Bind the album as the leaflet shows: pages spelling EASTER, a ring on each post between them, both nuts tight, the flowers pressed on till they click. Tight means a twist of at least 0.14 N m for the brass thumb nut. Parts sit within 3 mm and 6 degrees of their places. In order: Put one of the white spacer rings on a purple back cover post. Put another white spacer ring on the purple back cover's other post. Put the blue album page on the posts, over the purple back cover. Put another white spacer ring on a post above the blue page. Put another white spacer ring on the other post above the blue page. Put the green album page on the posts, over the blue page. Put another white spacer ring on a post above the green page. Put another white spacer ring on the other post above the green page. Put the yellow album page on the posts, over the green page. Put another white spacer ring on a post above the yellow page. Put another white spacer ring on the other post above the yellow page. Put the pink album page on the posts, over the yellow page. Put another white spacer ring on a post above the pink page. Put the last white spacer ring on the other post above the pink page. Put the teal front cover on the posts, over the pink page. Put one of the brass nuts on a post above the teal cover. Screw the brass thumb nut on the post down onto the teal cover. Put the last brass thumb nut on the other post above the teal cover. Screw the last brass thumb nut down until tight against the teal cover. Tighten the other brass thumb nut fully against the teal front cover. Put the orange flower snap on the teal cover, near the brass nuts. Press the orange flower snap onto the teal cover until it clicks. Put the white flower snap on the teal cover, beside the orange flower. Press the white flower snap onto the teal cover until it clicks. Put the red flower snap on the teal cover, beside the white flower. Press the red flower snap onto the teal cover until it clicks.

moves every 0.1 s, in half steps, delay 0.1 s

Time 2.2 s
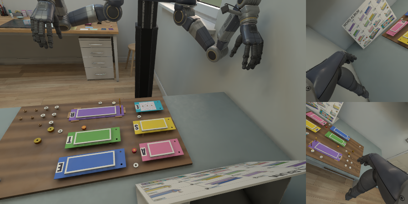C538 R406560417500600500509500400096t515488623i521606624m504606625r487607622l472604602e377559496 L599562406500600500491500600096t515512623i521394624m504394625r487393622l472396602e602577469

R500498502 L500498502
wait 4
L495512515498496500500e506512517
L490524531498492500500e511526534
L483536546496488499500e515538550
L478548558494484499500e516546566
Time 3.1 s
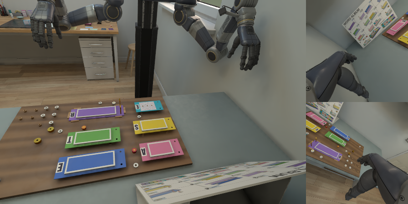C538 R406560417500600500509500400096t515488623i521606624m504606625r487607622l472604602e377559496 L598564409500600499488501599096t515512623i521394624m504394625r487393622l472396602e603579473

L473558567494480499500e513548581
L473562573494480499500e509546590
R507496503 L500500502500500500500
hold
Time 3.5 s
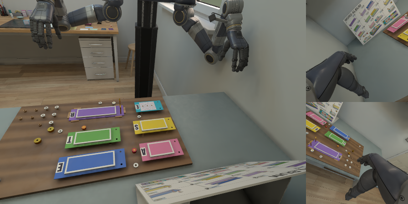C538 R405561417500600500509500400096t515488623i521606624m504606625r487607622l472604602e377559496 L595570415501600496481504598096t515512623i521394624m504394625r487393622l472396602e605585482

L498500502
hold
hold
B500498501
B502491510
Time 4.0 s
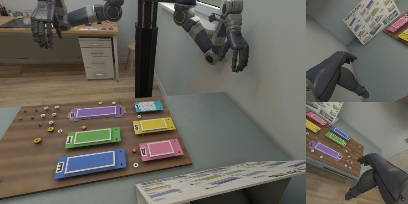C538 R406560417500600500509500400096t515488623i521606624m504606625r487607622l472604602e377559496 L595571416501600496481504598096t515512623i521394624m504394625r487393622l472396602e605586482

B506478524
B511465539
B514454551
B516447559
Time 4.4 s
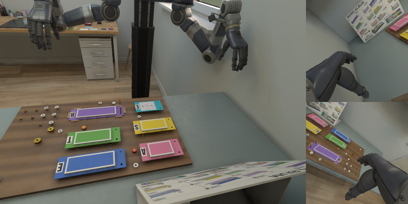C538 R407560408500600500516500401096t515488623i521606624m504606625r487607622l472604602e371559484 L595571420501600496474504597096t515512623i521394624m504394625r487393622l472396602e599585485

B518443564
B519443565
B517447561
B515453554
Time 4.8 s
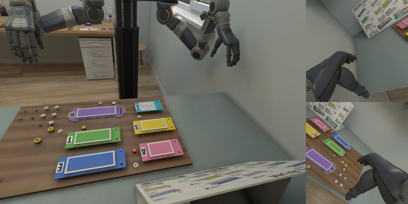C538 R408560381500600500534500406096t515488623i521606624m504606625r487607622l472604602e359559450 L590570428502600497456504590096t515512623i521394624m504394625r487393622l472396602e583585494

B512462543
B508474530
B503488515
hold
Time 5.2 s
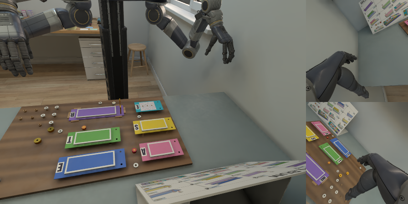C538 R412561362500600501547500412096t515488623i521606624m504606625r487607622l472604602e355559424 L586571434503600497445504583096t515512623i521394624m504394625r487393622l472396602e571586499

hold
hold
hold
hold
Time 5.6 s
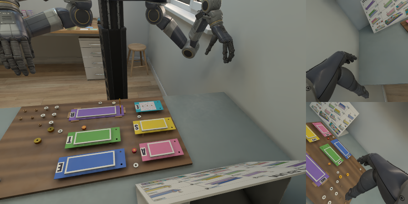C538 R414560363500600500547500412096t515488623i521606624m504606625r487607622l472604602e355559423 L588571436502600497444504583096t515512623i521394624m504394625r487393622l472396602e571586500

hold
hold
hold
hold
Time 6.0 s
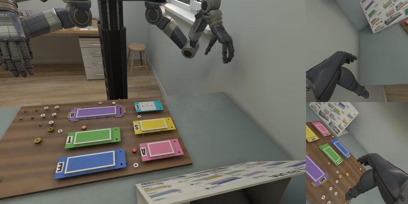C538 R413560362500600500547500412096t515488623i521606624m504606625r487607622l472604602e355559423 L587571435503600497444504583096t515512623i521394624m504394625r487393622l472396602e571585499

Ri499500500m500490500r500497501
Ri497500500m500466493r500476499l501488505
Ri495500500m501445471r501442481l504457504
Ri495500500m502451457r502440455l507437480
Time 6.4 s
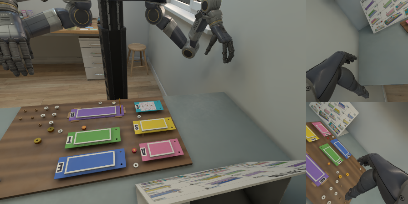C538 R413560362500600500547500412096t515488623i520606624m504593625r487599623l472602604e355559423 L587571435503600497444504583096t515512623i521394624m504394625r487393622l472396602e571585499

Rm502473461r503462450l506450456
Rm501492480l503478458
Rm501497492r501499489l500498476
Rm500500495r500500498l500501494
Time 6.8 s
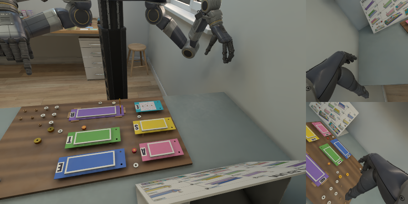C538 R413560362500600500547500412072t515488623i515605624m506544579r490540572l479537569e355559423 L587571435503600497444504583096t515512623i521394624m504394625r487393622l472396602e571586499

Rr500501496l500501496
hold
Rr500500498
Rt500501500i500498501r500500499
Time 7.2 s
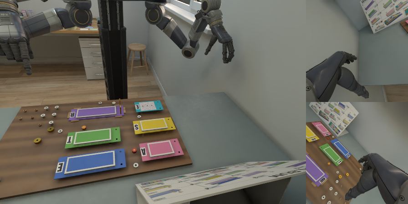C538 R413560362500600500547500412072t515488623i515605624m506544575r490540567l478539560e355559423 L587571435503600497444504583096t515512623i521394624m504394625r487393622l472396602e571586499

R503504505500498500500t500509502i500485502
R511514512500494500500t500512501i500483499
R519530521502488498500t500514500i500487497
R529544529501482496500t500511495i500490487
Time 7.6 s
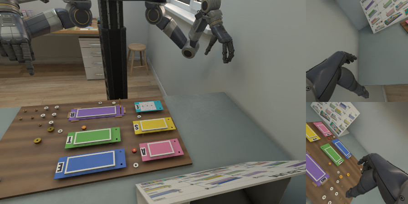C538 R414562363500600500549500413058t515495625i515592626m506544575r490540567l478539560e355560424 L587571435503600497444504583096t515512623i521394624m504394625r487393622l472396602e571586499

R539556539501478496500t500511489i501489484
R547568547503474497500t500512484i501490487e512556520
R552576550503470497500t501510487i502490494e514558526
R552578550503468495500t501512492i501490499
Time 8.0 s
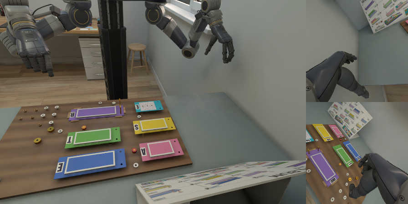C538 R423574371502600502563500422034t516512614i516577609m506544575r490540567l478539560e358571427 L587571435503600497444504583096t515512623i521394624m504394625r487393622l472396602e571586499

R551576548503470495500t501510497i500495500
R551576548505470497500t500505499i500496500
R552576550505468497500
R552576550503470497500e525548530
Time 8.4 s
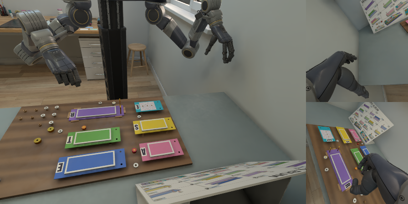C538 R435592381504600506579500439018t517524607i517569608m506544575r490540567l478539560e363585434 L587571435503600497444504583096t515512623i521394624m504394625r487393622l472396602e571585499

R552576550503470497500t501502500e525542530
R551578548505470497500e529540529
R544572542505472497500t501503500e526534525
R531562530503478497500t500500499i501497499r500500499e520526518
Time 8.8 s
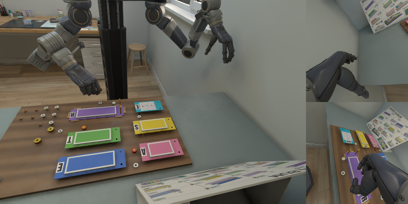C538 R448611393504599511592500462016t517525607i517567608m506544574r490540567l478539560e370597441 L587571435503600497444504583096t515512623i521394624m504394625r487393622l472396602e570585499

R516546519502486500500t500503498i501494498m500500497r500500497l501500498
R506530509500494500500t500501499i500498499m500500499r500500499l501500500
R501516504t500501501i499502501m500500501r500500501
Rm500500502l500500501
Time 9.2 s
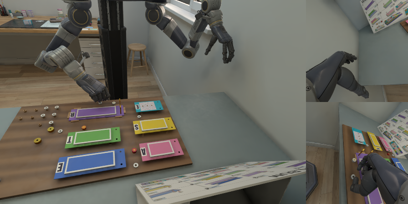C538 R451620397504599513595500470011t517527605i518563606m506544573r490540565l479539559e372599444 L587571435503600497444504583096t515512623i521394624m504394625r487393622l472396602e571586499

R498500500
Ri500501500
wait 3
R498498502
hold
hold
R498502500
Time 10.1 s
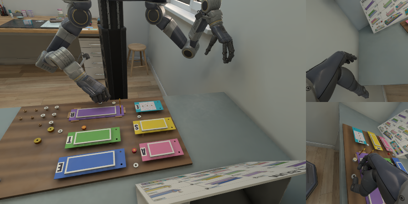C538 R451620397504599513595500470013t517527607i517567608m506544574r490540566l479539560e372600444 L587571435503600497444504583096t515512623i521394624m504394625r487393622l472396602e571586499

R496514501
R496524501502500500500
R496526501
R498522500
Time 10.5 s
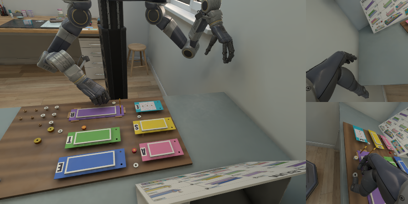C538 R450624396504599514595500470013t517527607i517567608m506544574r490540566l479539560e373601446 L587571435503600497444504583096t515512623i521394624m504394625r487393622l472396602e571586499

R498518500
R498514502
hold
hold
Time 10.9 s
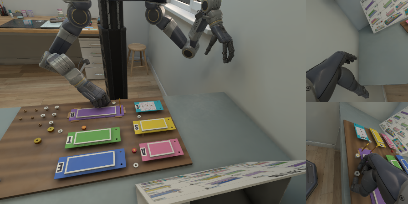C538 R450627396504599514595500470013t517527606i517567607m506544574r490540566l479539560e373602448 L587571435503600497444504583096t515512623i521394624m504394625r487393622l472396602e571585499

R500506500500498500500t500505500i500495500
hold
hold
Ri500496501
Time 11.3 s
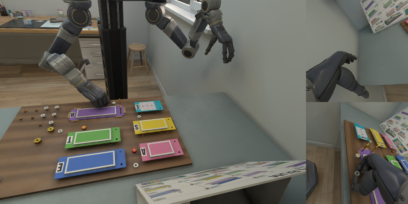C538 R450627396504599514596500471008t517531606i518563607m506544574r490540566l479539560e373602448 L587571435503600497444504583096t515512623i521394624m504394625r487393622l472396602e571586499

Ri500496501
Ri500496501
Rt500502501i500496501
Rt500503501i500496501
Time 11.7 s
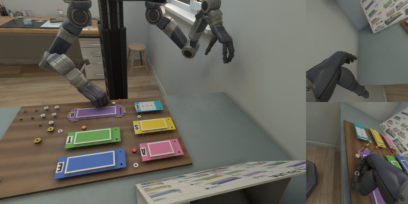C538 R451627396504599513596500471005t517532606i518560607m506544574r490540566l479539560e373602448 L587571435503600497444504583096t515512623i521394624m504394625r487393622l472396602e571586499

Rt500501500i500499500m500500499r500500499
R497506503i500499499m500500497r500500497l500500498
Rt501502499i501497499
Rm500500497r500500497l500500497
Ri500497500m500500497r500500497
hold
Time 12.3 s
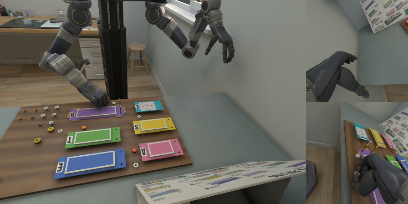C538 R451627396504599513596500471003t518533606i519559607m506544571r490540563l479539557e373602448 L587571435503600497444504583096t515512623i521394624m504394625r487393622l472396602e571586499

Rm500500498r500501498l500501498
R498500502
R498494502
R498478500
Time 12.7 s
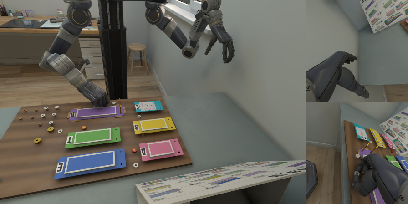C538 R451627396504599514596500471003t518533606i518559608m506544569r490541561l478540555e373602448 L587571435503600497444504583096t515512623i521394624m504394625r487393622l472396602e571586499

R498456500t500502499
R502440500500502500500
R511428496500506500500
R520436490500516500500e497476449
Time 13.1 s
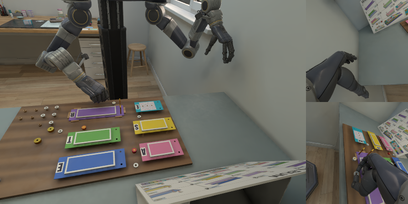C538 R451617396504599514595500469003t518533606i518559608m506544568r490541561l478540555e372598440 L587571435503600497444504583096t515512623i521394624m504394625r487393622l472396602e571586499

R530460486500526498500e506486460
R535480480500532498500e514496468
R537490480500534500500e522502471
R539494480498534500500e526502470
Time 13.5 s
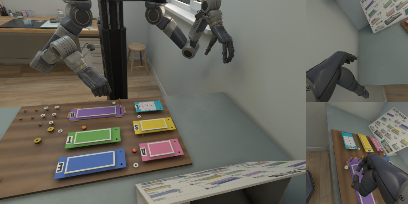C538 R457609393507599513589500454003t518533606i518559608m506544568r490541561l478540555e373596434 L587571435503600497444504583096t515512623i521394624m504394625r487393622l472396602e571586499

R539498480498532500500
R538498478500532500500
R538500478500534498500
R538500478498534500500
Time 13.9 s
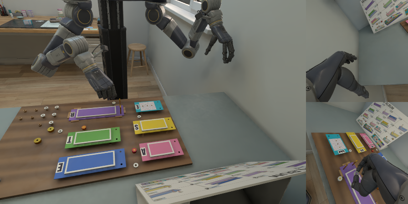C538 R465608387509599511575500433003t518533606i518559608m506544568r490541561l478540555e379596427 L587571435503600497444504583096t515512623i521394624m504394625r487393622l472396602e571586499

R539500480498534500500
R535498480500532500500
R529498484500526500500
R520500490498518500500
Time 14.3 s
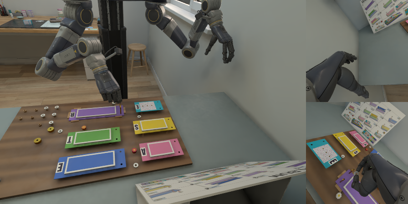C538 R474608382512599508555500417003t518533606i518559608m506544568r490541561l478540555e388597419 L587571435503600497444504583096t515512623i521394624m504394625r487393622l472396602e571586499

R513500495498510498500
R507500496
R502498500500502500500
hold
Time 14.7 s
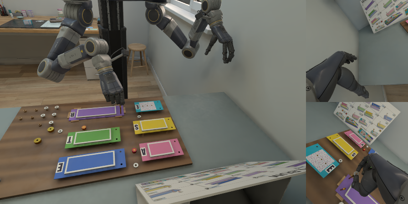C538 R478608380512599506548500412003t518533606i518559608m506544568r490541561l478540555e392596416 L587571435503600497444504583096t515512623i521394624m504394625r487393622l472396602e571586499

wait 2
R498500500
hold
Rt499501499i501497498
hold
R498506502
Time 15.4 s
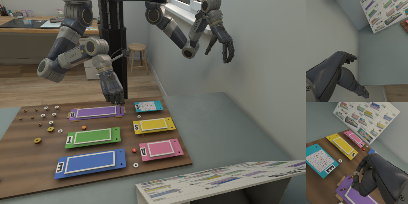C538 R478608380512599506547500412003t518533606i518559608m506544568r490541561l478540555e392596416 L587571435503600497444504583096t515512623i521394624m504394625r487393622l472396602e571586499

R498516500
R498520500e494504509
R498516500
R496510501
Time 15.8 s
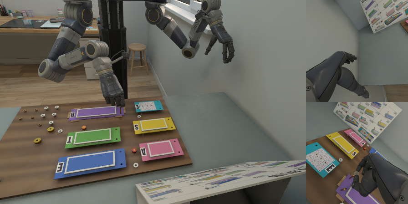C538 R478611380512599507547500412003t517533606i519559608m506544568r490541561l478540555e391597418 L587571435503600497444504583096t515512623i521394624m504394625r487393622l472396602e571585499

R498508500
R500506500
R498506502
R498506502
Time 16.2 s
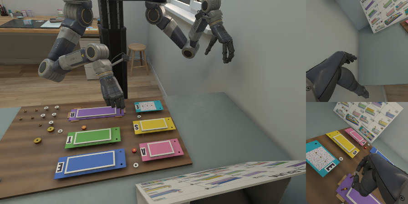C538 R478613380512599506547500412003t517533606i519559608m506544568r490541561l478540555e391598419 L587571435503600497444504583096t515512623i521394624m504394625r487393622l472396602e571585499

R498508502
R498514502
R498520500
R498526500
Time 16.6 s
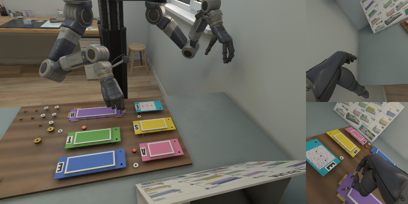C538 R478616380512599506547500412003t517533606i519559608m506544568r490541561l478540555e391599421 L587571435503600497444504583096t515512623i521394624m504394625r487393622l472396602e571585499

R498528500
R498528502
R498526502
R498520500t500501500i500499500
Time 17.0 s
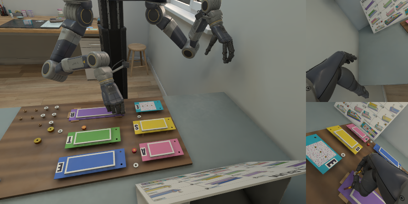C538 R478622380512599506547500412003t517533606i519559608m506544568r490541561l478540555e390602425 L587571435503600497444504583096t515512623i521394624m504394625r487393622l472396602e571585499

R498512500t500501500i500499500
Rt500498500i500502500
Rt500497500i500503500
R498500502t500495500i500505500
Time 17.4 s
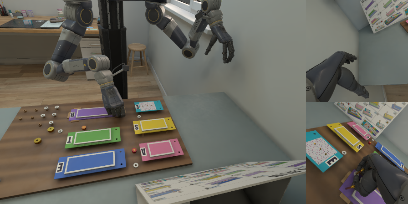C538 R478625380512599506547500412004t517533606i519559608m506544568r490541561l478540555e390603427 L587571435503600497444504583096t515512623i521394624m504394625r487393622l472396602e571585499

Rt500495501i499506500m500500503r500500502l500500502
Rt500497500i499505500m500500504r500499503
Rm500500504r500498503
R498492500m500500503r500499503l500500502
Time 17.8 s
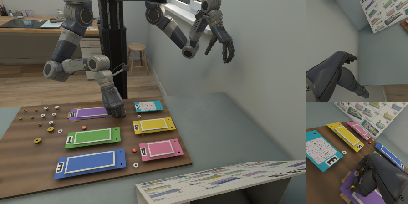C538 R477625380512599506547500412013t517527607i518566608m506544571r490541562l478540556e390603427 L587571435503600497444504583096t515512623i521394624m504394625r487393622l472396602e571585499

R498480500e498488480
R500460502
R500438502r500501501l501499502
R479436490
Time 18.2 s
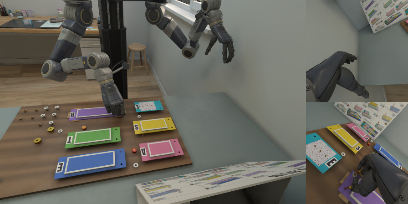C538 R478621380512599506547500412013t517527606i518567608m506544574r490540565l478540558e390601424 L587571435503600497444504583096t515512623i521394624m504394625r487393622l472396602e571586499

R445450471
R417468456e452482512
R406486451e448486525 L496498501
R403496447e453490530
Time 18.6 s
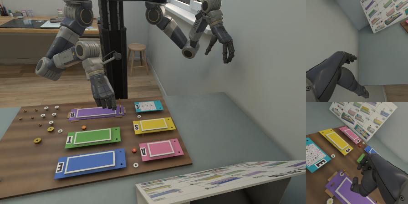C538 R467610374512599506547500412013t517527606i518567608m506544574r490540566l479539560e385597422 L587571435503600497444504583096t515512623i521394624m504394625r487393622l472396602e571586499

R405500447e459492529
R405500449e464488524
R405498449500502500500e469486519
R405502449e475486516
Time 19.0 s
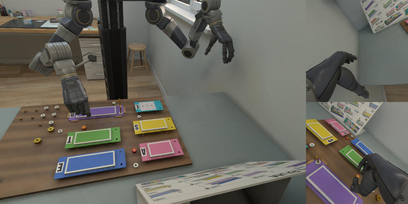C538 R446610362512599506547500412013t517527606i518567608m506544574r490540566l479539560e375595428 L587571435503600497444504583096t515512623i521394624m504394625r487393622l472396602e571586499

R407512448e478488513
R424526459e486496513
R452542475e497508515
R477544489
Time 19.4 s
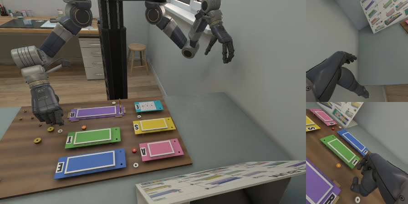C538 R426614351513599507547500411013t517527606i518567608m506544574r490540566l479539560e371593433 L587571435503600497444504583096t515512623i521394624m504394625r487393622l472396602e571586499

R491534498
R498518502
R500506502
hold
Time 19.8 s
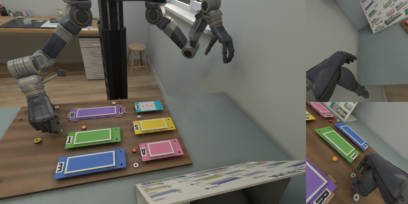C538 R424620350512599507547500411013t517527606i518567608m506544574r490540566l479539560e372595435 L587571435503600497444504583096t515512623i521394624m504394625r487393622l472396602e571586499

hold
hold
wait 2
R500512502
R502526502
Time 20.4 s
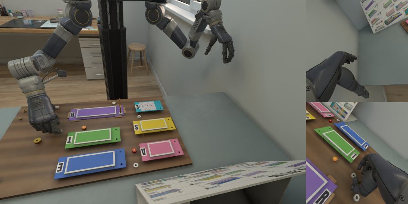C538 R424621350512599506546500411013t517527606i518567608m506544574r490540566l479539560e372595435 L587571435503600497444504583096t515512623i521394624m504394625r487393622l472396602e571586499

R502528500
R500522500
R498518502
R498512502
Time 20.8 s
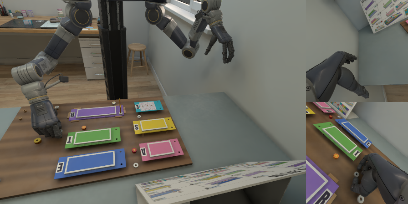C538 R424626350512599507547500411013t517527606i518567608m506544574r490541566l479539560e373597436 L587571435503600497444504583096t515512623i521394624m504394625r487393622l472396602e571586499

R500506502
hold
Rt500499500i499500500
Rt500504500i500496500
Ri500495500
hold
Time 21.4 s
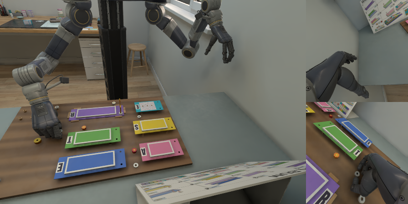C538 R424627350512599506546500411013t517527606i517566607m506544574r490541566l479539560e374598437 L587571435503600497444504583096t515512623i521394624m504394625r487393622l472396602e571586499

R498504502t500503501i500495501
Ri500496501
Ri500495501
Rt500503500i501495500
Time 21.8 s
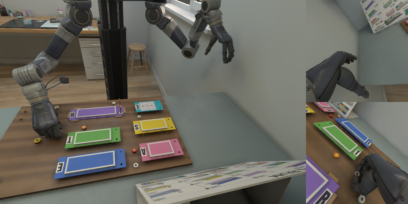C538 R424627350512599506546500411006t517532606i518561608m506544574r490541566l479539560e374598437 L587571435503600497444504583096t515512623i521394624m504394625r487393622l472396602e571586499

Rt501500500i500499500
Rt500501499i500499499m500500499r500500499l500500499
Rm500500497r500500497l500500497
Rt500502499i500497499
Rt500502500m500500497r500500497
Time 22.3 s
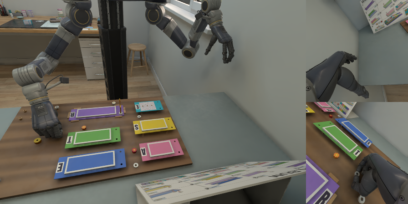C538 R424627350512599506546500411004t518532606i518559607m506544573r490540565l479539558e374598437 L587571435503600497444504583096t515512623i521394624m504394625r487393622l472396602e571586499

Rm500500497l500501498
hold
Rr499501498
hold
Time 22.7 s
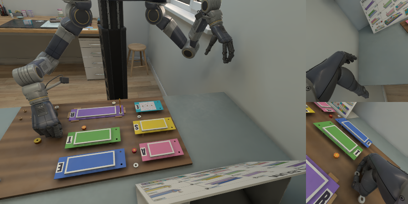C538 R424627350512599506546500411003t518533606i518559608m507544569r490541561l479540555e374598437 L587571435503600497444504583096t515512623i521394624m504394625r487393622l472396602e571586499

R498496502
R498486502
R500466502
R503446503e486476481
R510430510500504500500e483472477
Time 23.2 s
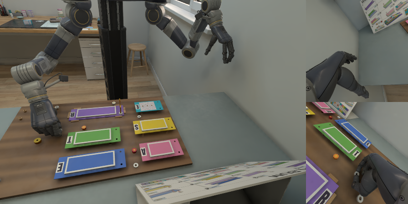C538 R424624350512599506546500411003t518533607i518559608m507544568r490541561l478540555e373597436 L587571435503600497444504583096t515512623i521394624m504394625r487393622l472396602e571586499

R523424522500508500500e489476476
R543444540500516500500
R563470556500524500500
R573488564500528500500
